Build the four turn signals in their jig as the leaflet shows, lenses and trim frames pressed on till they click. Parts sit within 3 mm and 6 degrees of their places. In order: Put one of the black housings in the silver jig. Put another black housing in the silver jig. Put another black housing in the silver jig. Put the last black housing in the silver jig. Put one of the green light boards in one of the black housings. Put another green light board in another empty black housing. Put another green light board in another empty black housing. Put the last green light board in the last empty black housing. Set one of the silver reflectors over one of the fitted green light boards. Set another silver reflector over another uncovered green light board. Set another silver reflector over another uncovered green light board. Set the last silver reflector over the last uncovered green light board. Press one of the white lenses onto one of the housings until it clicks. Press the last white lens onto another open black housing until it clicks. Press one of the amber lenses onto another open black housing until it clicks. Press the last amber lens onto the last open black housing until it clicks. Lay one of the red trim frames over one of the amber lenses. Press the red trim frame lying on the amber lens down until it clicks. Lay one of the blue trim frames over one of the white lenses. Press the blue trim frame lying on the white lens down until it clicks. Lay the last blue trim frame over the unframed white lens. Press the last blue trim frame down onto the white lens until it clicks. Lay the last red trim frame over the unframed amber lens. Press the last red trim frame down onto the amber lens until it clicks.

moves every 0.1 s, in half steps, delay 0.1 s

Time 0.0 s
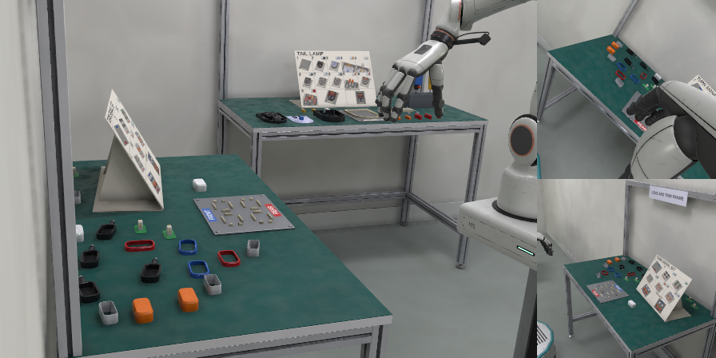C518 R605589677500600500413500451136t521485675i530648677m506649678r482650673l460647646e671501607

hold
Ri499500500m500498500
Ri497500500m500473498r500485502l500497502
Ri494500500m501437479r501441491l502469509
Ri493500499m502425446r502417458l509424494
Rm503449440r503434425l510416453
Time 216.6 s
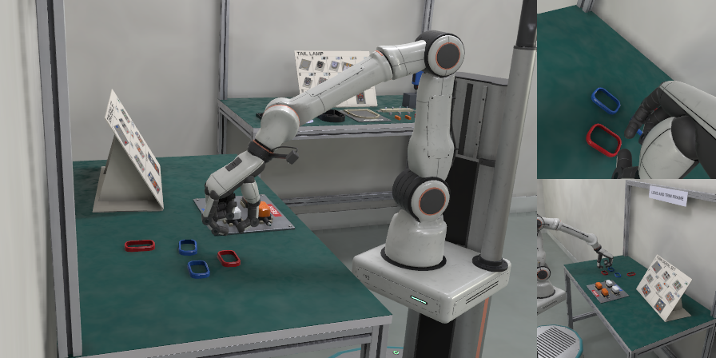C518 R489651602506600503406507467001t523550654i526582656m509562601r486557590l470556581e607546644

R496524479t499478503i497522502m499500503r500500503l500500503
R499524490m500500503r500500503
R500522496498498499500m500500502r500500502l500500501
R499522497t500498500m500500502
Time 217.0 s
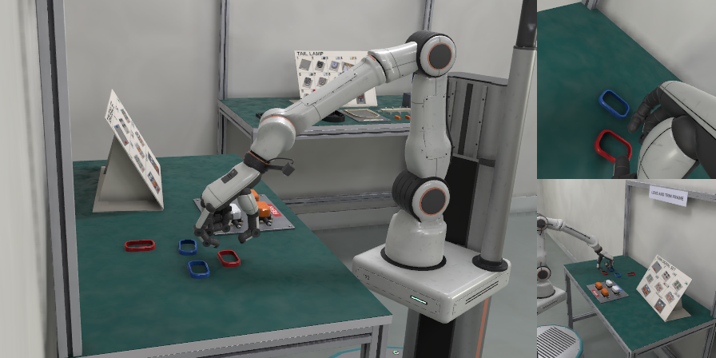C518 R488657598507600503406508466027t523533655i523600656m509562604r486557593l470556583e601546642

R500512500
hold
hold
hold
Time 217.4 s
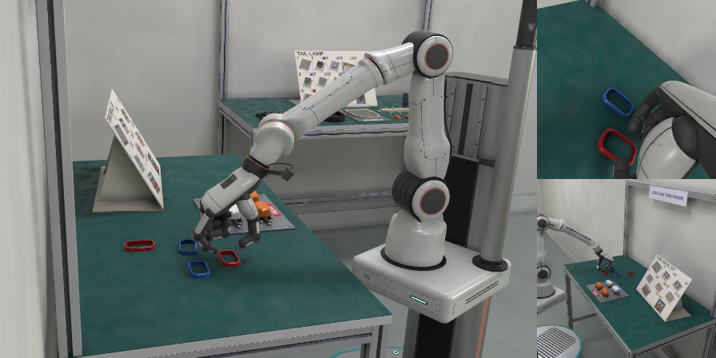C518 R488659597507600503406508466028t523532655i523601656m509562605r486557594l469556584e599546641

hold
R502508501500502500500
R502520501500504500500
R502528501
R502528501
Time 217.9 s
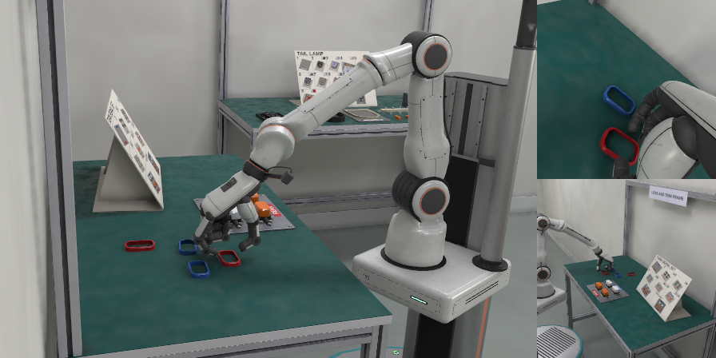C518 R488662597508600502406508468028t523532655i523601656m509562605r486557594l469556584e598546641

R502518501
hold
hold
Rt500506500i500498501
Rt501508500i501496501
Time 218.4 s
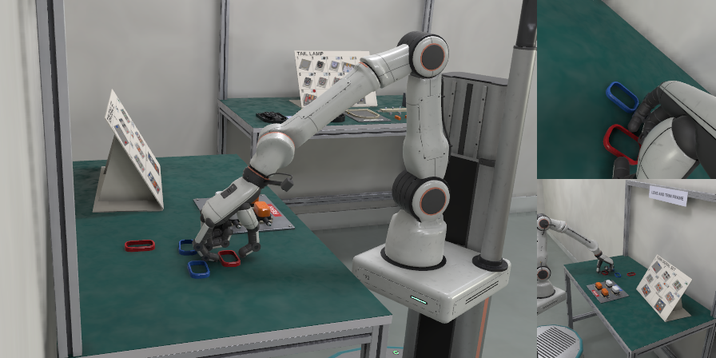C518 R488665598507600502406508467028t523532655i523600656m509562605r486557594l469556584e597546641

Ri501495500
Ri501495500
Rt500499499i500498499
Rt500501498i500497498m500500497r500500497l501500498
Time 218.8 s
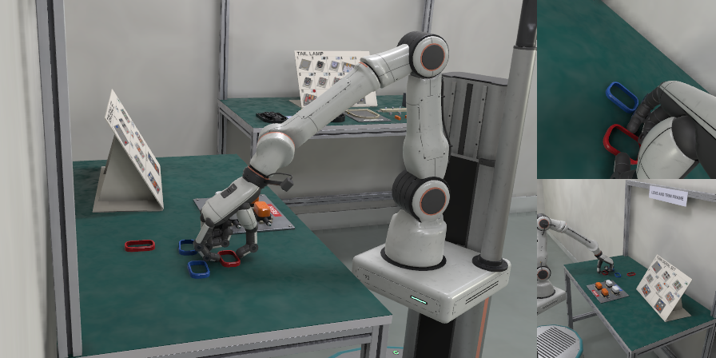C518 R488665598507600502406508468020t524538655i524598657m509562605r486557594l469556584e597546641

Rt500504498i500495498m500499495r500500496l501501496
Rr500500496
R499496502t501506499i501495499m500500495r500500496l501501496
R501478503m500500495r500500496l501501497
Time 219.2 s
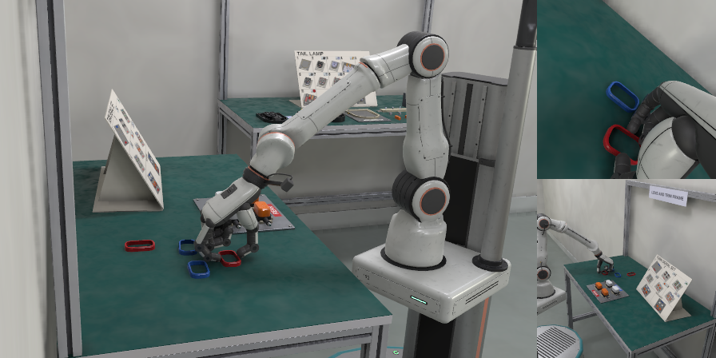C518 R488665598507600502406508468020t524537654i524596656m509561601r486557590l470557581e597546641

R501458507m500500496r500501496l501501497
R506438526t500506498m500500496r500501496l500501497
R514432549m500500496r500501496l500501497
R520442575m501500496r500501496l500501497
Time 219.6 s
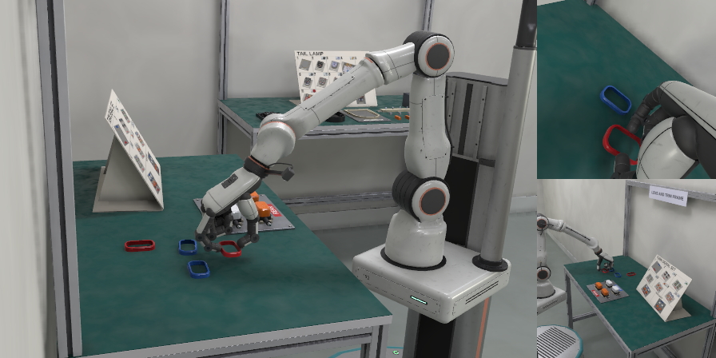C518 R488658600507600502406508468020t524537655i524596656m509561595r486558585l470558577e602546642

R525464594m500501497r499501497l500501497
R528482605
R528492605t501506498m500502498r499502498
R529498608
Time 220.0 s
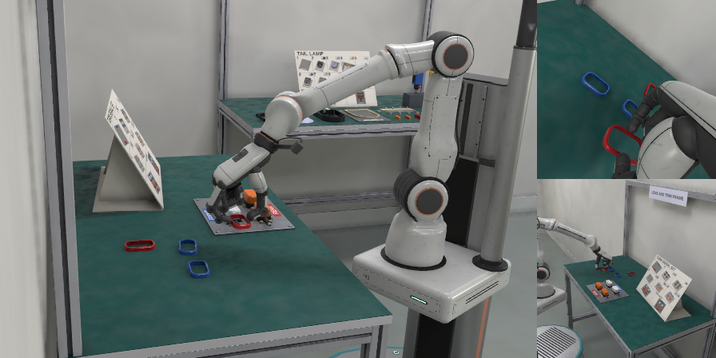C518 R493649619507600502406507467021t524537655i524596656m509562591r486559581l469559573e614546645

R529500608
R528502605501502498500
R529502608
R528502602
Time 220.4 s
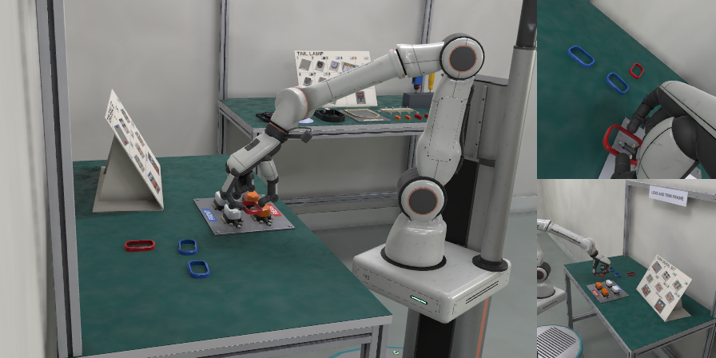C518 R499648642506600501406506468021t524537655i524596656m509564589r485560580l469560573e620547642

R526506597
R520518571
R512524548
R506518522
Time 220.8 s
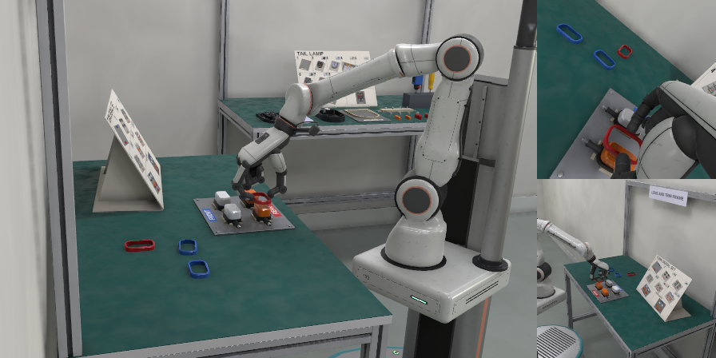C518 R504650661506600501405506468021t524537655i524596656m509564589r485560580l469560573e618546639

hold
R500502500
hold
hold
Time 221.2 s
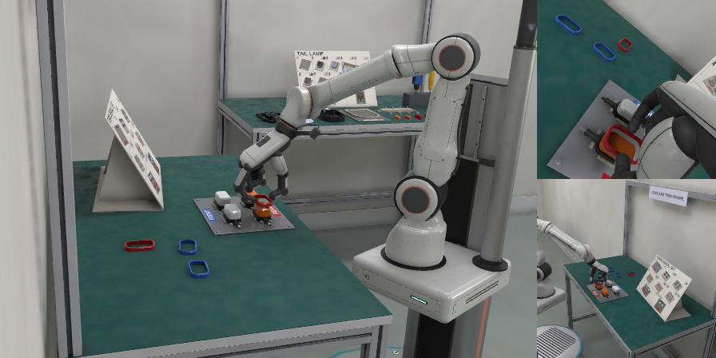C518 R505652664507600502405507468021t524537655i524596656m509564589r485560580l469560573e617546640

R500504500499504497500
R499512502498506495500
R499520502500504496500
R500524500
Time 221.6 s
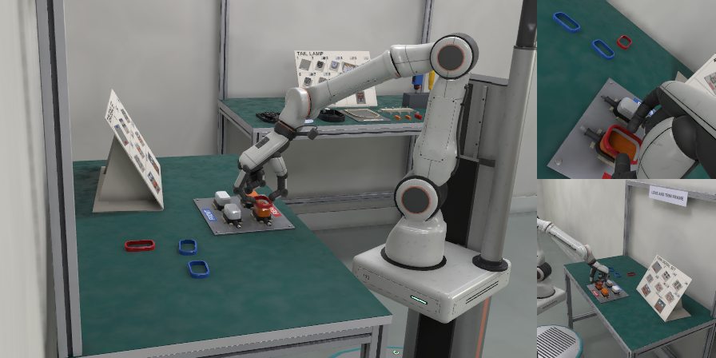C518 R505654665509600501405509470021t524537655i524596656m509564589r485560580l469560573e615546640

R501524498
R501520498
hold
R500502500
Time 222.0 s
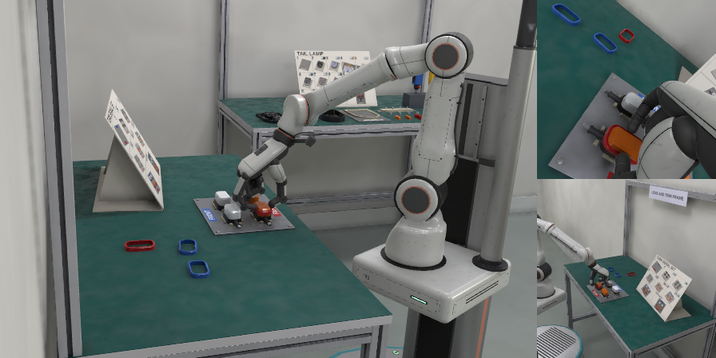C518 R505659665510599501405510471021t524537655i524596656m509564589r485560580l469560573e613546641

hold
hold
Rt501505498i500496499r500501499
Rt500502500i500499500
Rt500499500i500501500r500499500
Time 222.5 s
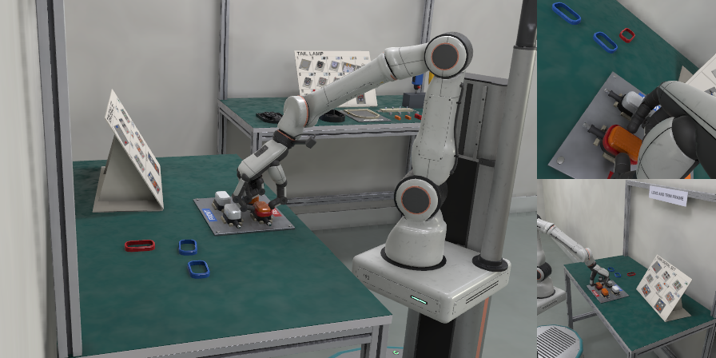C518 R505659665510599502405510471021t524537655i524596656m509564589r486560580l469560572e613546641

Rt500498500r500499500
Rt500498500i500502500
Rt500497500i500503500m500500501r500500501l500500501
Rm500500502l500499501
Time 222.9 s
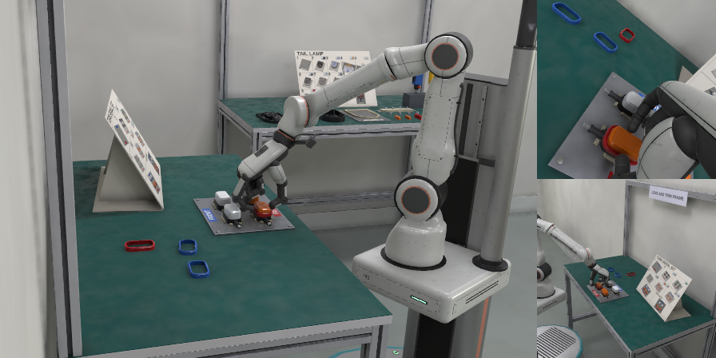C518 R505659665510599502405510471024t524536655i524598656m509564589r486560580l469560572e613546641

hold
hold
hold
R500500500499500502500
R503494499499500511500
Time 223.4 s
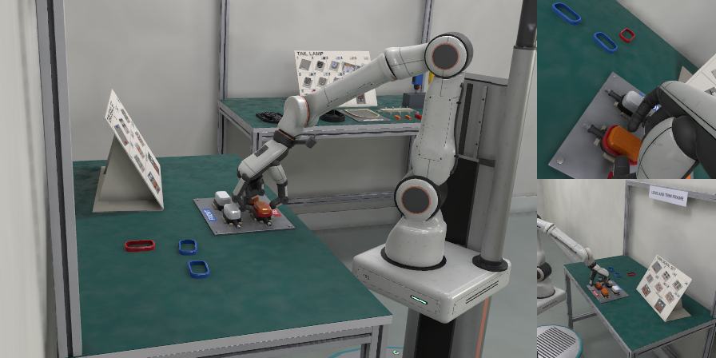C518 R505659665510600502405510471027t524534655i524600656m509564591r486559581l469559573e613546641

R504488500498500520500i499501500
R504490500498500515500m500499503r500499503l501500502
Rm500499508l501498505
Rm500500509r500498508l500499504
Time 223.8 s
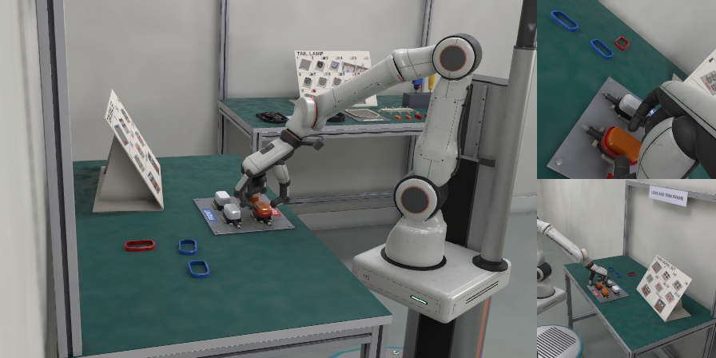C518 R505657665500600500404500471027t524533655i523601656m509563592r486559582l469559574e617546639

Rt499499500m500500508l501497505
R500500500t500504499i500498500m500499507r500499508l501498507
Rt501507500i501495501l501499506
Rt501506500i501495500
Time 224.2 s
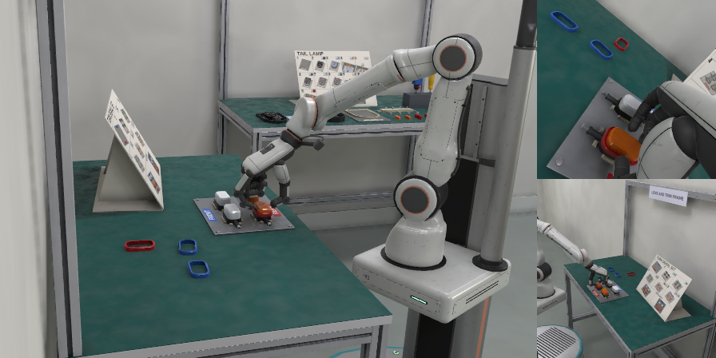C518 R505657665500600500404500471026t523534655i523600656m509562603r486557591l470555581e617546639

Ri500495500
Rt500501500i500495500
Rt500501500i501495500
Rt500502500i500500499
